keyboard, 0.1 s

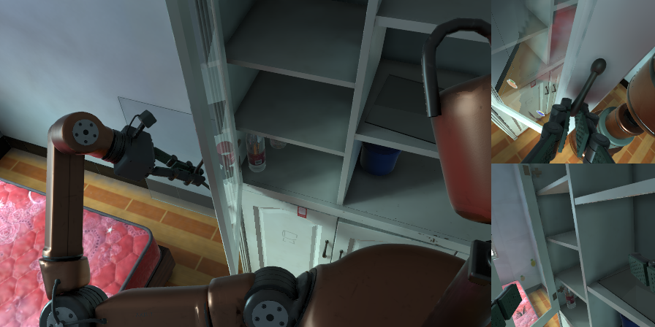R 431 649 501, -59 7 81, 80 -11 59, 138. L -171 757 583, 68 72 14, 23 -2 -97, 9. Camera 2228, -6 78 63, 100 8 0

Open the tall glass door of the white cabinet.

L> a21 w6 q3 x9
